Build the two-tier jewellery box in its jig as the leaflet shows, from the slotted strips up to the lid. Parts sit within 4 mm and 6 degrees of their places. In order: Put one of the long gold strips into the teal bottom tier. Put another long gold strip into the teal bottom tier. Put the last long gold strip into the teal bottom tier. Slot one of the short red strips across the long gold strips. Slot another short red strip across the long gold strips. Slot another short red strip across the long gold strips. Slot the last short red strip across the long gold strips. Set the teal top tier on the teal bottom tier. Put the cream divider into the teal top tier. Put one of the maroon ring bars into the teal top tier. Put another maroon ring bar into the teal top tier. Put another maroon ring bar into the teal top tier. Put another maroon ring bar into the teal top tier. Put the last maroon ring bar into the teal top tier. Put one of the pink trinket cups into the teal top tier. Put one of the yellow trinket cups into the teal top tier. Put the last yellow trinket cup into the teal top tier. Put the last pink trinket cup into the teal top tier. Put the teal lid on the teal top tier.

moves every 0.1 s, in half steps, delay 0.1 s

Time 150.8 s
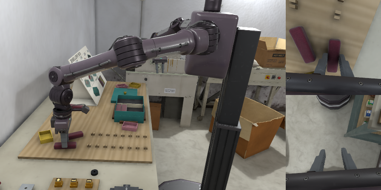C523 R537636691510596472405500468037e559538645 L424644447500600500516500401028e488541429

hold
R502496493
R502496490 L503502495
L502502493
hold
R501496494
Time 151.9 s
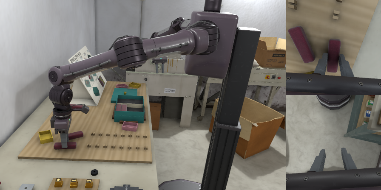C523 R537636690510596472405500468037e560537646 L424643447500600500516500401028e488541428

L543428537501528502500
L562434556500540500500
L575450568499548498500e512470483
L578464576499556498500
L582472577500560497500
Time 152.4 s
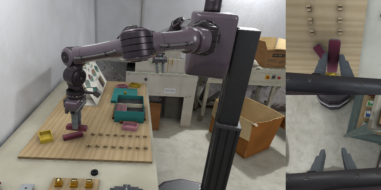C523 R537636690510596472405500468037e560538646 L436626459499600500486500401028e494532419

L583480579502562499500e497476505
L585484578502566499500e490472513
L585488578502568499500e484484524
L583492579502566499500e479492531
L583496579500564500500e472494544
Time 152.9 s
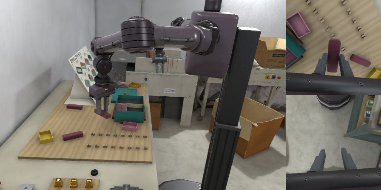C523 R537636690510596472405500468037e560537646 L459621481500600500431500428028e493526420

L583498579500562500500e468494555
L583500579502556499500
L584502576502552499500
L582506575500546500500
L577510571500538500500
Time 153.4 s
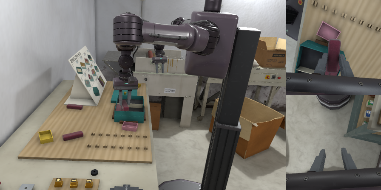C523 R537636690510596472405500468037e560537646 L482621504500600500403500477028e485525435

L563516557502524499500e479508575
L545518538502510499500
L524516519
L508512504
L502506496500500500500
